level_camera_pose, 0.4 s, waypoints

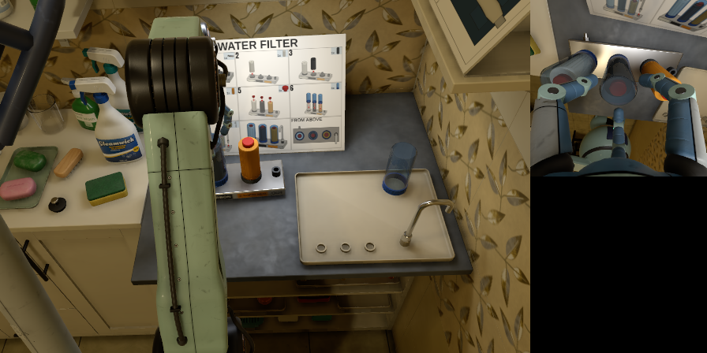R -161 737 730, 0 100 0, 94 0 -34, 67, tips 0 -42 146, 36 20 147, -36 21 147. Base. Camera 910, -3 77 64, 100 4 0
R460684432500600500594500466067t500500500i500500500m500500500 B500500500

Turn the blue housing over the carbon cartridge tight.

R460684432500600500585500553068
